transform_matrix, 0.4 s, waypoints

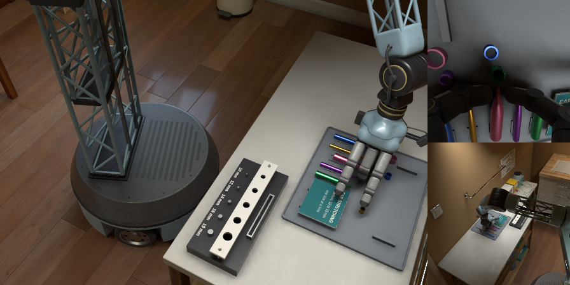R 712 -419 11, -8 -18 -98, -43 -88 20, 15, tips 0 -20 157, 30 125 157, 0 18 160, -30 125 157. Base. Camera 406 -1126 881, -7 66 -75, 100 10 0
matrix: 0.899 -0.431 -0.082 0.712 -0.439 -0.881 -0.178 -0.419 0.004 0.196 -0.981 0.011; gripper: 0.015; thumb: 0.000 -0.020 0.157; index: 0.030 0.125 0.157; middle: 0.000 0.018 0.160; ring: -0.030 0.125 0.157
base: 0.000 0.000 0.000

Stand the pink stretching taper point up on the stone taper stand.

matrix: 0.900 -0.428 -0.086 0.712 -0.436 -0.881 -0.181 -0.418 0.001 0.200 -0.980 0.011; gripper: 0.012; thumb: 0.000 -0.017 0.158; middle: 0.000 0.015 0.160; ring: -0.030 0.124 0.157
